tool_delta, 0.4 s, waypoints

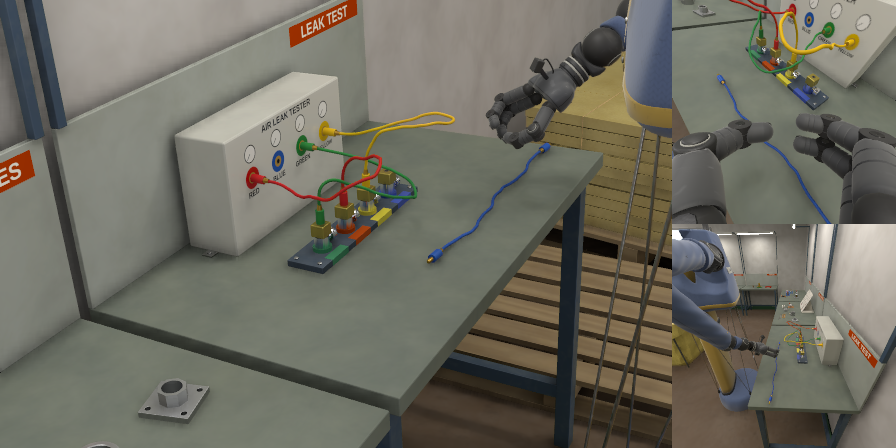R 283 711 1807, -79 60 -17, -28 -9 96, 25, tips 0 -24 159, 15 23 160, -15 23 160. Base. Camera 852, -3 44 90, 100 7 0

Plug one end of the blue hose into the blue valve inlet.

R446585422527455475501t500500500i500500500m500500500 B500500500
